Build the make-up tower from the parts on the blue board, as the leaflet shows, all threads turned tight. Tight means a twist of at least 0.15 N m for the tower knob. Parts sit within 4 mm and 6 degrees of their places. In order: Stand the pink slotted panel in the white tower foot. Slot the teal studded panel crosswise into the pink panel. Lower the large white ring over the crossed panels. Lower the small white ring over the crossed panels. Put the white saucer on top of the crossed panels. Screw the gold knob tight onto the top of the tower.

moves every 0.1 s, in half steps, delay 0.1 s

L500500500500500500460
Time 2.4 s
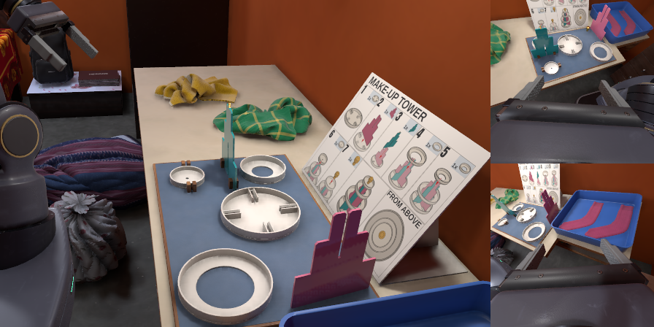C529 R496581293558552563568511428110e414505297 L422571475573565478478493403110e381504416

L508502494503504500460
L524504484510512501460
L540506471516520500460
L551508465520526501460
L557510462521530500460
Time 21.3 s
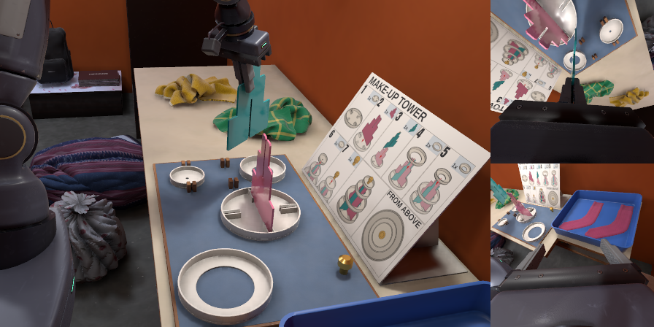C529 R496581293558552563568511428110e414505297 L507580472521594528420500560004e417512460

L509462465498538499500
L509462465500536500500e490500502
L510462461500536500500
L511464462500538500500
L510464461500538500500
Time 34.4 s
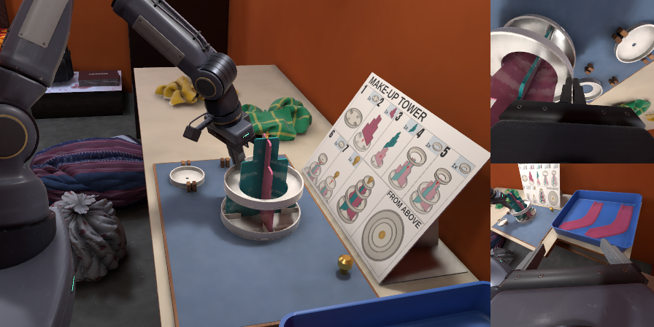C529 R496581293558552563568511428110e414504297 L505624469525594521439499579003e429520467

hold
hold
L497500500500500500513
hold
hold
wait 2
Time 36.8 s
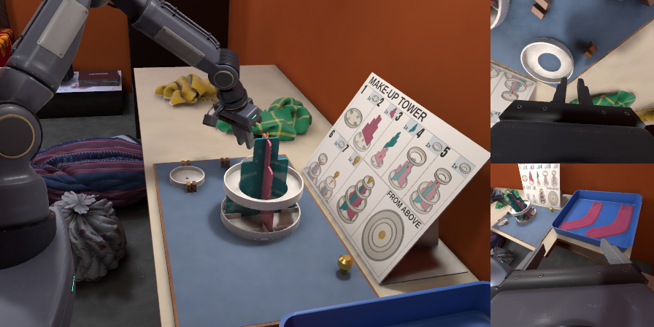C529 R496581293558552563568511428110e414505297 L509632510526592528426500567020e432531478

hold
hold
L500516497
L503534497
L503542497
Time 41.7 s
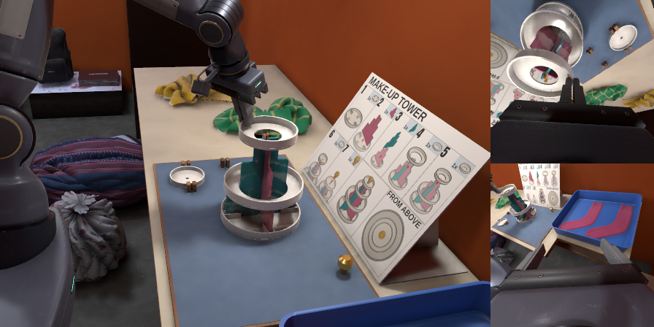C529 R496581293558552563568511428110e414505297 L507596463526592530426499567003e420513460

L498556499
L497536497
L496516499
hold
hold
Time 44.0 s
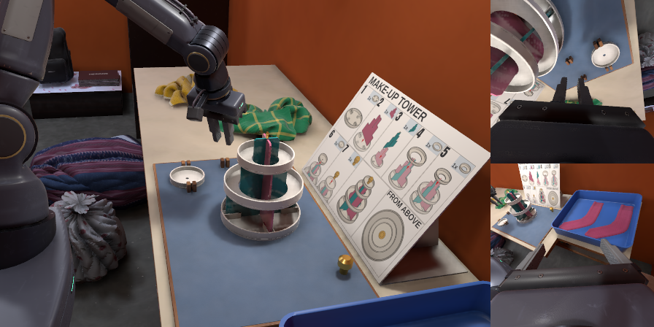C529 R496581293558552563568511428110e414504297 L494613476515594532409500542020e421514462

L451576545497474500500e516522527
L464564532497478500500
L476546519497484500500
L488524508
hold
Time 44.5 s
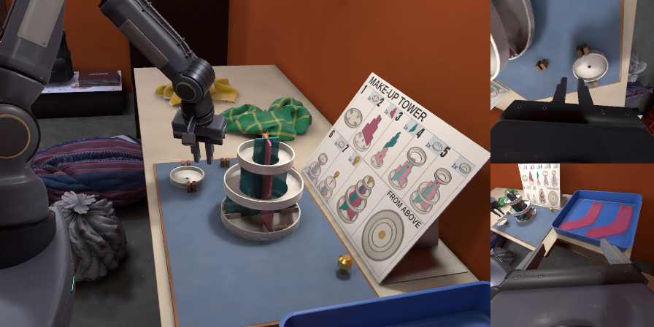C529 R496581293558552563568511428110e414505297 L483632486507595531402500522020e425519468

hold
hold
L501514498
L504532498
L503540500
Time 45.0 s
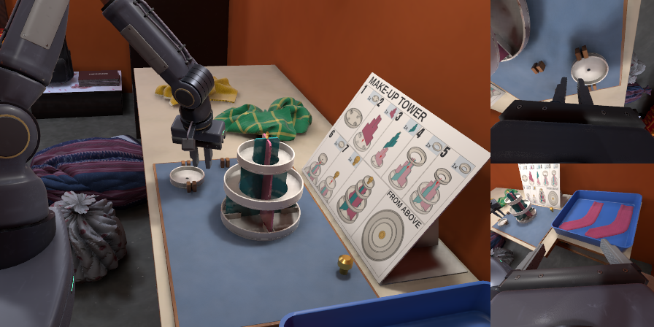C529 R496581293558552563568511428110e414504297 L483635486507595531402500521020e426520469

L500538500
L498528499
L498518499
L498510499
hold
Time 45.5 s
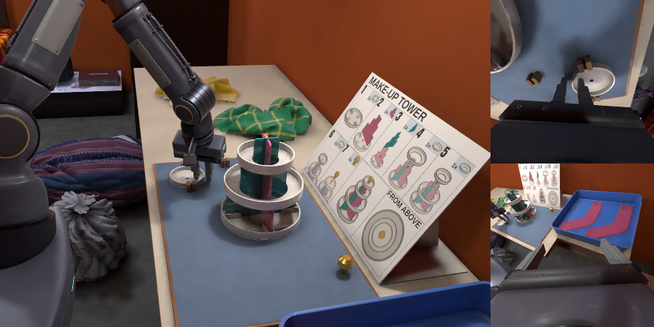C529 R496581293558552563568511428110e414504297 L483643486507595531402500521020e433525471

hold
L497498500500500500480
hold
hold
hold
hold
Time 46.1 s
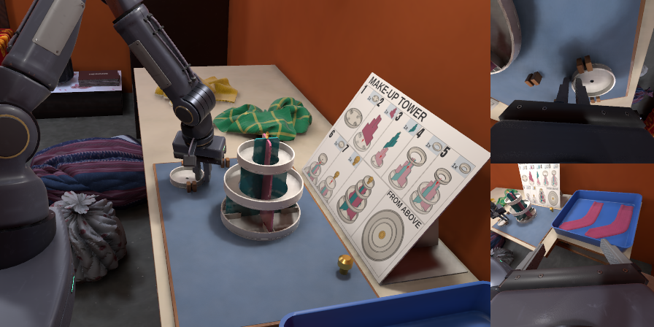C529 R496581293558552563568511428110e414505297 L483643486507595531402500521005e433525471

hold
hold
hold
L498472499
L500442500
L500416497500502500500
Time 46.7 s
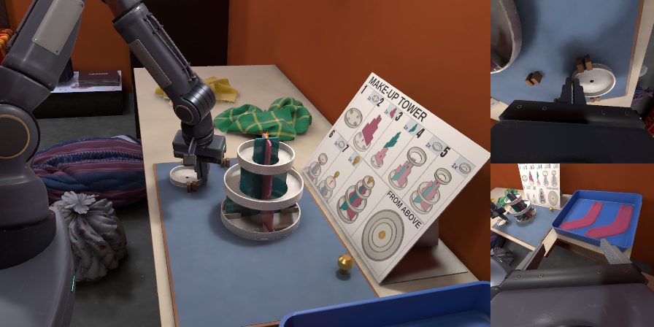C529 R496581293558552563568511428110e414505297 L484641486507595531402500521003e432524470

L504400495500504500500
L512398489500506500500
L521398481500506500500
L532404472500506500500
L541412464500506500500e491492489
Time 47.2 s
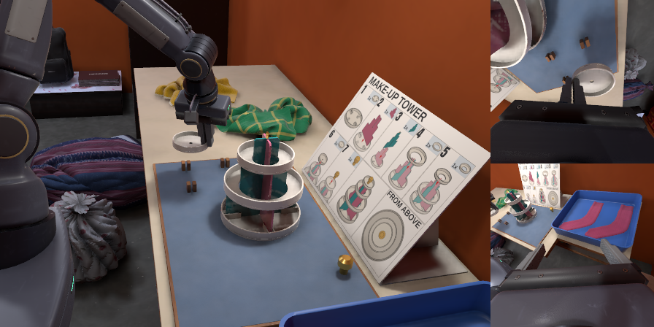C529 R496581293558552563568511428110e414505297 L486616484508595531403500525003e418514463

L552422458502506501500
L560432452502506501500
L567442444500506500500
L571450439500506500500
L575460438501506498500
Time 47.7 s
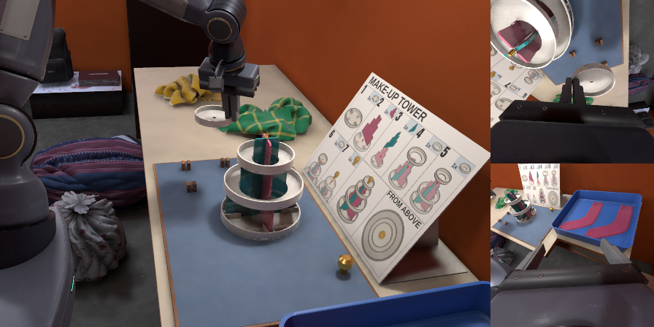C529 R496581293558552563568511428110e414504297 L501596471509595531405499531003e422514461

L576466436501506498500
L576472436500506500500
L576478436500506500500
L557498452500506497500
L535514469500504497500
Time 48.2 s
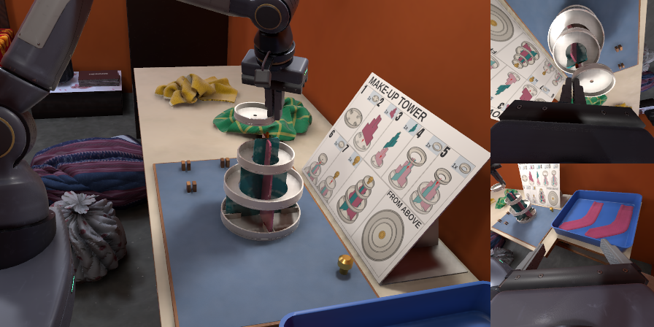C529 R496581293558552563568511428110e414504297 L522587454511595531407499536003e441520457

L515512486
L504504495500502500500
hold
hold
hold
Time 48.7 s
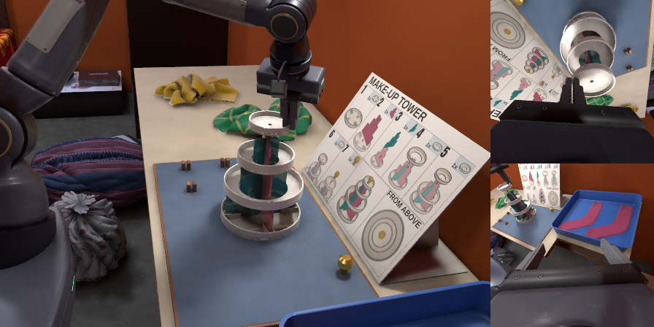C529 R496581293558552563568511428110e414504297 L527590450512595530408500538003e446522455

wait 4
L499500502
L496502502
L496506502e499504507
L496508502500500497500e498504509
L497510500
L497508500498498499500
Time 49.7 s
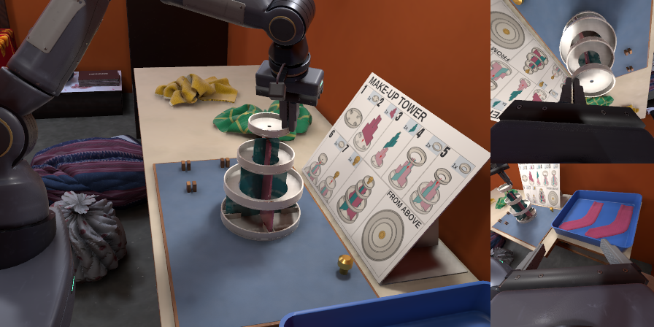C529 R496581293558552563568511428110e414505297 L527591450513594530408500538003e446522456

L497510500
L497510500
L497510500
L497512500
L497514500
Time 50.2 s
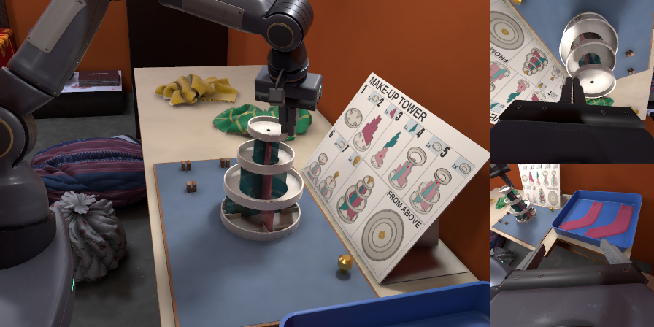C529 R496581293558552563568511428110e414505297 L527593450513595530407501537003e446523456

L499510502
L499508502
hold
hold
L499498502
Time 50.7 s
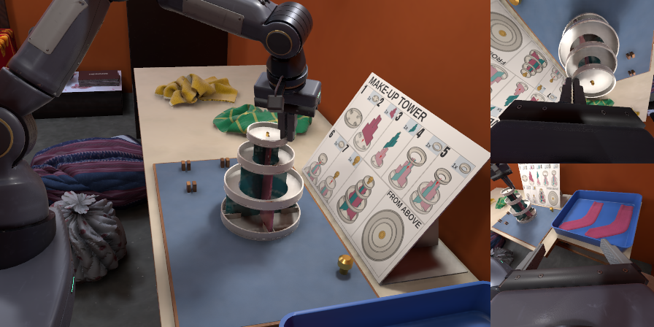C529 R496581293558552563568511428110e414505297 L526596450513595530407501537003e446523457

hold
hold
hold
L497498500500500500513
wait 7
L498478499497494500500
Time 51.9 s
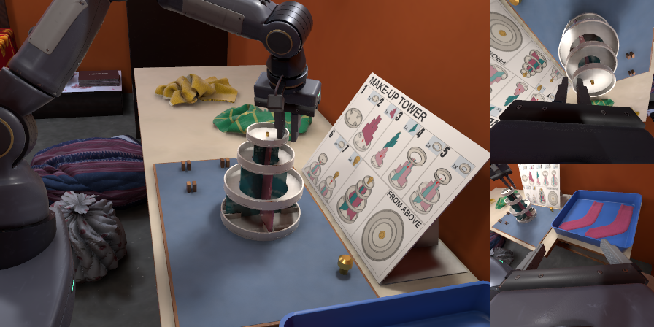C529 R496581293558552563568511428110e414505297 L526596450513595530407501537016e446523457

L501458496493484499500
L514462475491476498500
L529488457489470498526
L538524443487468500500
L539552446487468500500
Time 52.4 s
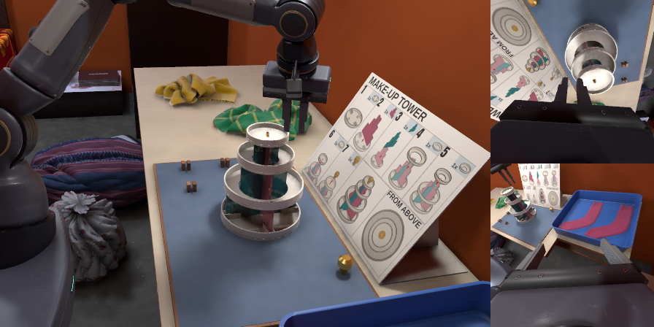C529 R496581293558552563568511428110e414505297 L530590445509596525402504521016e450524453

L538566443487468500500
L539568446487468500500
L538566443489470498500e555552476
L537568445489470498500
L539568446487470500500
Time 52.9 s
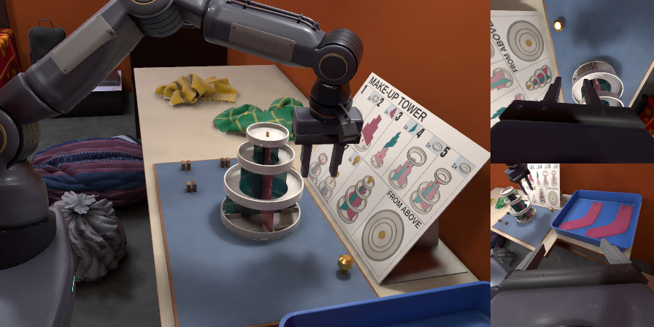C529 R496581293558552563568511428110e414505297 L541606429503599515400504491042e466536446

L539566446487468500500
L540568445487468497500
L537566448487470497500
L526556464490476499500
L515546476493482499500
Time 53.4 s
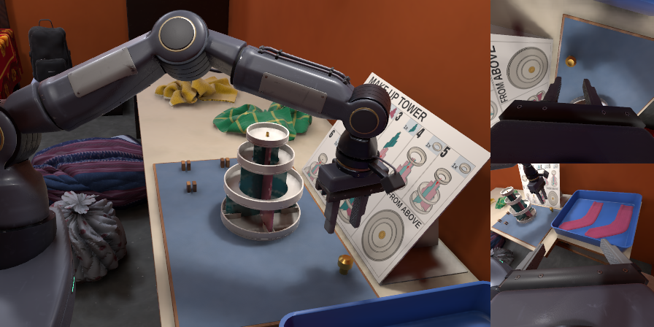C529 R496581293558552563568511428110e414504297 L552625415500600504407502462042e478552436

L506524490497490497500
hold
hold
hold
hold
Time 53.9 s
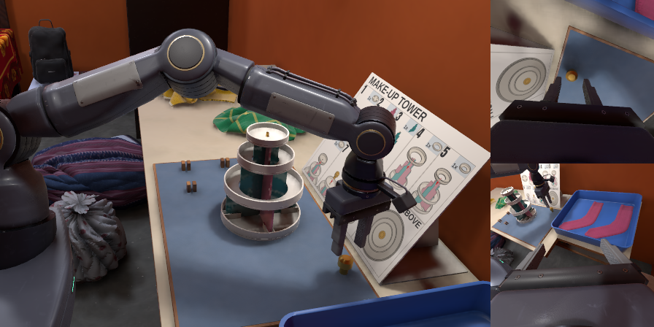C529 R496581293558552563568511428110e414504297 L554631411500600501411501454042e480556434

hold
L499512502497494500500
L502528501497490500500
L502538501
L497540500
L497530500
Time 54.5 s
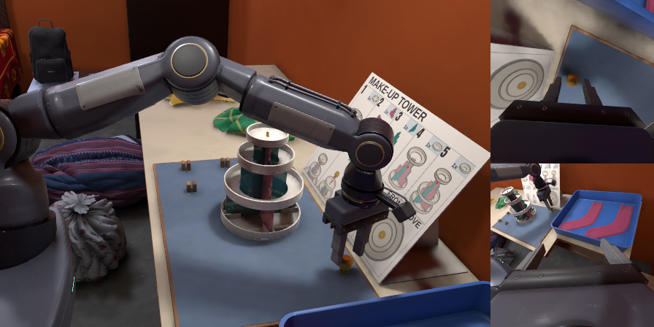C529 R496581293558552563568511428110e414504297 L554638411500600500413500450042e481559434

L497522500
hold
hold
L499498502500500500480
hold
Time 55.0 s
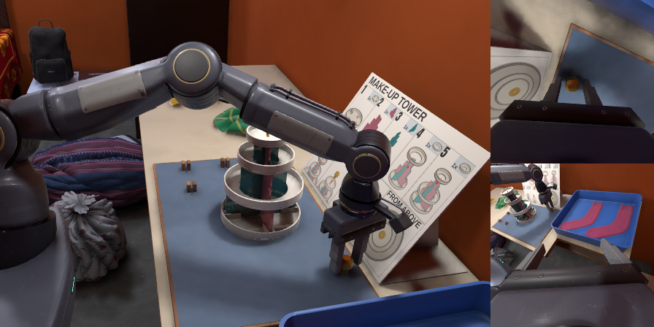C529 R496581293558552563568511428110e414504297 L554642411500600500413500450042e482561434

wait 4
L497498500500500500494
hold
hold
L499472502500494500500e496494505
L497442503498490499500
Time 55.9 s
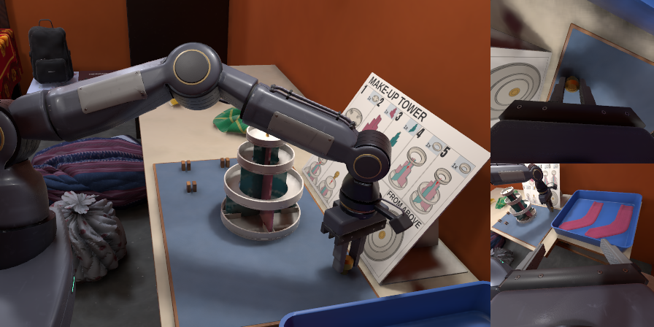C529 R496581293558552563568511428110e414504297 L554642411500600500413500450026e482562434

L495416506498484499500
L491400508500480500500
L484394515502476501500
L478398523500476500500
L468404534499476502500
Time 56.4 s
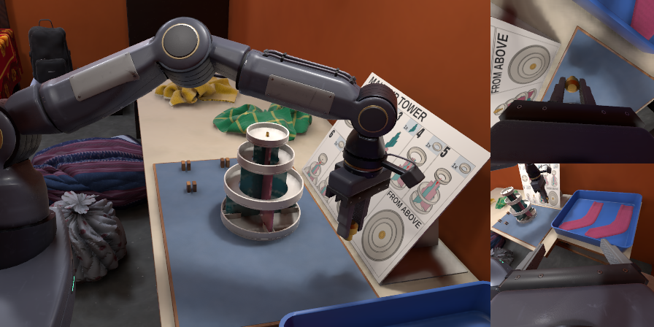C529 R496581292558552563568511428110e414504297 L553620413500600500422500437026e478551435

L461410543499476502500e461450533
L453420552500476500500e453448542
L446428559500476500500
L440438564500478500500
L437448570502478501500
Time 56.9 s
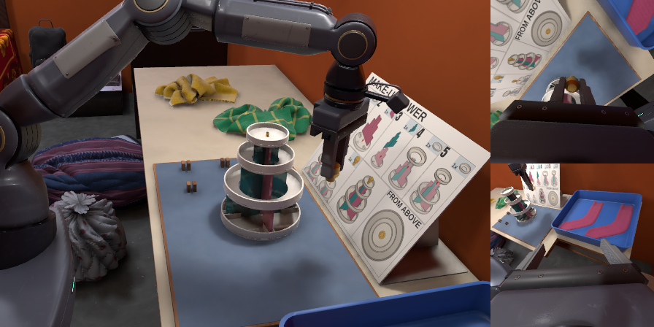C529 R496581293558552563568511428110e414505297 L542597425501600500438500421026e466535444

L435456573500476503500
L435460573499476502500
L429466576500476500500
L432474573500478500500e432470533
L448494558500482500500
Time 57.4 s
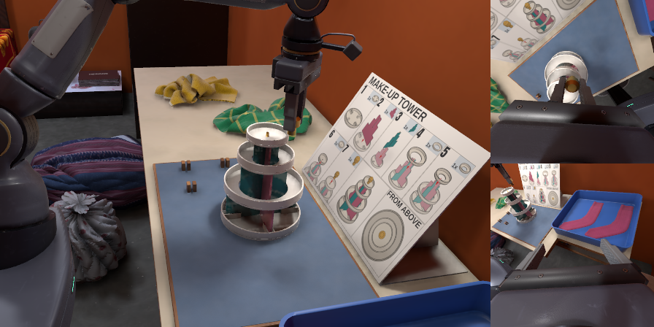C529 R496581293558552563568511428110e414505297 L525586444500600500457500410026e447522455

L466510537500486500500
L483512517
L493504505
hold
hold
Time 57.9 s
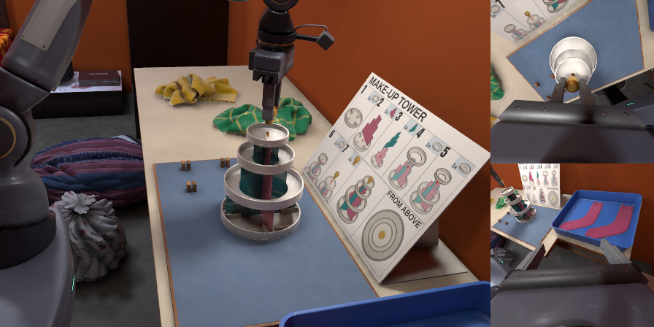C529 R496581293558552563568511428110e414505297 L517586453500600500466500406026e439520459

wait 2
L497502500
L497506500
L497508500502498501500
L498508499
L497508497
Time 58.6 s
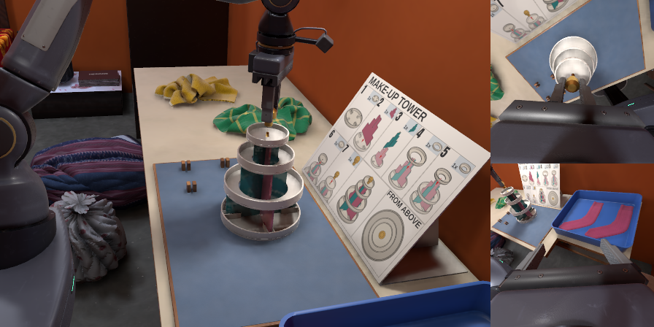C529 R496581293558552563568511428110e414505297 L517588453500600500467500406026e439520459

L496508499
L496510499
L497510500
L497508500
L497508500
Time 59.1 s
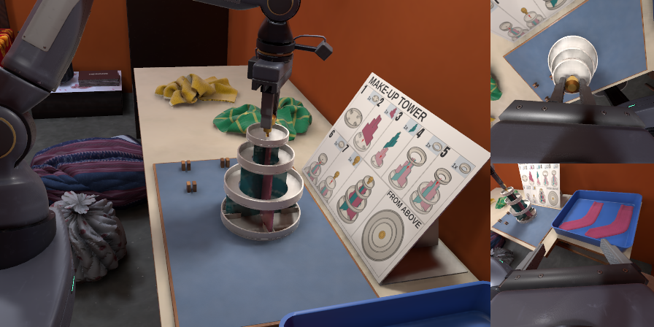C529 R496581293558552563568511428110e414505297 L517591453500600500467500406026e440520459

L497508500
L497508500
hold
L497498500
hold
hold
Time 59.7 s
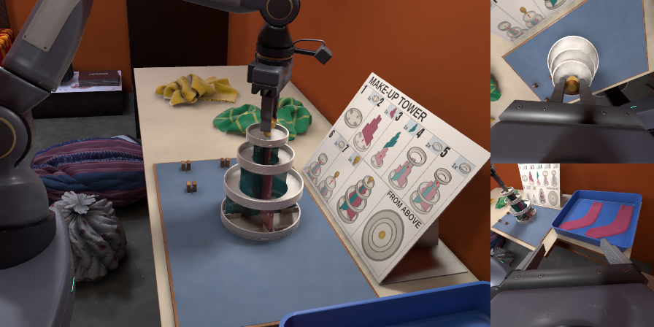C529 R496581293558552563568511428110e414505297 L517592453500600500467500406026e440520459

hold
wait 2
L497498500500508500500
L497498500500546500500
L497498500500588500500
L497498500500608500500
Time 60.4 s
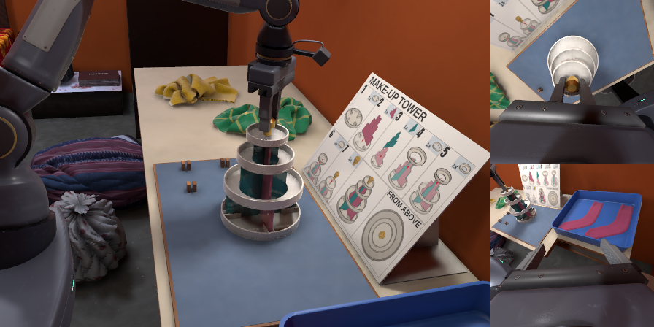C529 R496581293558552563568511428110e414505297 L517592453500600501446500416026e440520459

L499498502500608503500e504514520
L499498502500610503500
L499500502499610502500
L497500500499610502500
L497500500499608502500e503516518
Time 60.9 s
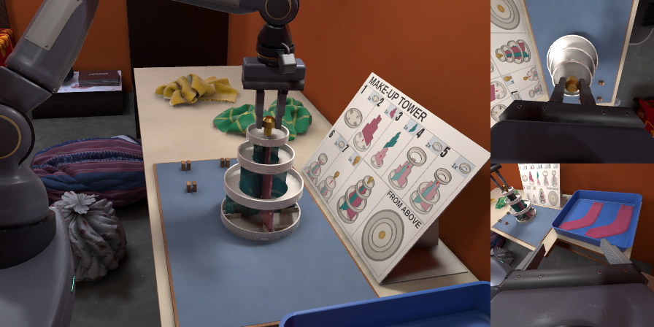C529 R496581293558552563568511428110e414504297 L517592453500600501400500502026e440523464

L497500500499610502500
L497500500499612502500
L498500499500610500500e506518518
L498500499500608500500
L499500502500610500500
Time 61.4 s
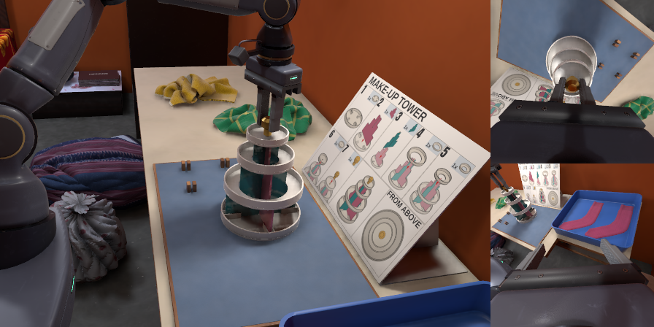C529 R496581293558552563568511428110e414505297 L517592453500600500450500587026e440527468

L499500502500610503500
L497500500500612503500e507522519
L498500499500610500500
L499500502500610500500
L500500500499612502500
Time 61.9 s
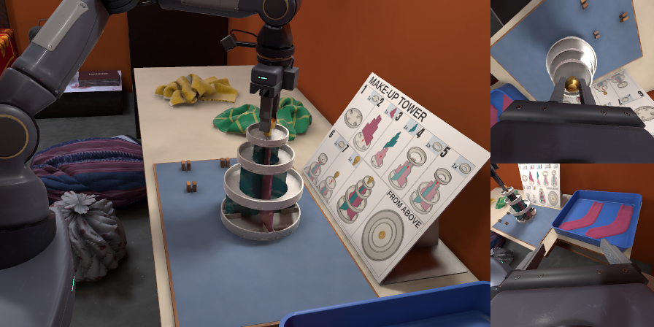C529 R496581293558552563568511428110e414505297 L517592453499600501548500588026e441531473

L500500500499610502500e506524518
L497500500500612500500
L497500500500612500500
L497500500499610502500e505522515
L497500500499608502500
